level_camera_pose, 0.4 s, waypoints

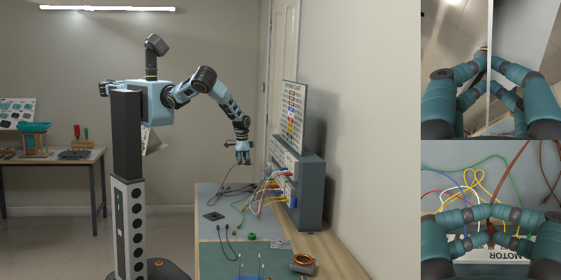R 164 504 1766, 6 100 1, -8 0 100, 0, tips 19 -5 109, 19 7 110, -19 9 108, -19 -10 108. L -468 354 2551, -20 97 -15, 78 25 58, 0, tips 19 4 129, 19 -9 129, -19 -9 130, -19 3 129. Base. Camera 713, 0 21 98, 100 -1 0
R541626691506600501492500600000t500500500i500500500m500500500r500500500 L383588888480597485578525558000t500500500i500500500m500500500r500500500 B500500500

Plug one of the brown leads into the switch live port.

R560621668507600501488500599000t500506495i500489492m500493495r500508495 Lt500482489i500533475m501538468r501466473
